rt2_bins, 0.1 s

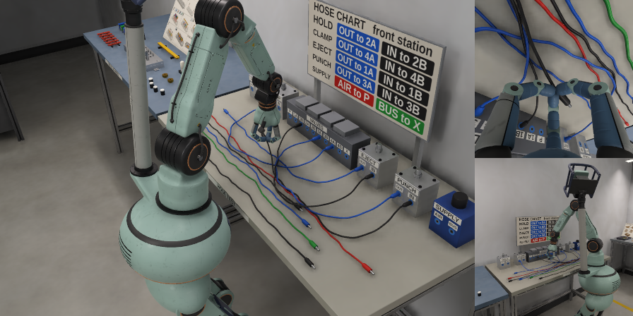R 357 175 63, 4 13 -99, -27 96 11, 0, tips 0 -6 133, 10 6 133, -6 3 134. Base. Camera -401 -1117 1004, 37 74 -56, 88 -48 -7

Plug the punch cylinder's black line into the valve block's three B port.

0 132 125 131 128 128 113 255 128 128 128 128 128 128 128 128 128 128 128 128
